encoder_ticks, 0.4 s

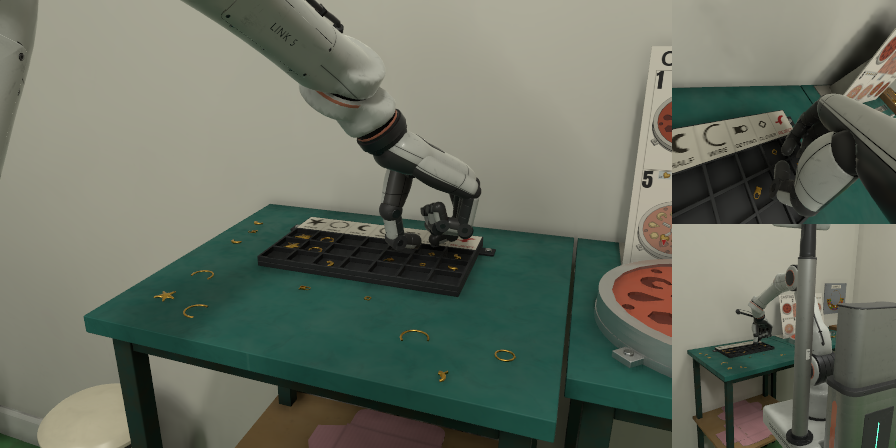R joints -4 19 98 -49 44 58, 728 -14 875, 5 6 -100, 78 -63 0, 3, tips 24 50 155, 25 84 157, 9 63 103, -14 59 91, -31 56 82. Torso joints 374. Base. Camera 16 -345 1198, 78 53 -34, 56 -83 -2
2001,2267,3161,1495,2545,2711,3,24,50,155,25,84,157,9,63,103,-14,59,91,-31,56,82,374,0,0,2048

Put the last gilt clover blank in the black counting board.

1901,2164,3310,1329,2807,3087,2,24,50,155,25,83,157,9,62,105,-14,58,93,-30,55,84,374,0,0,2048
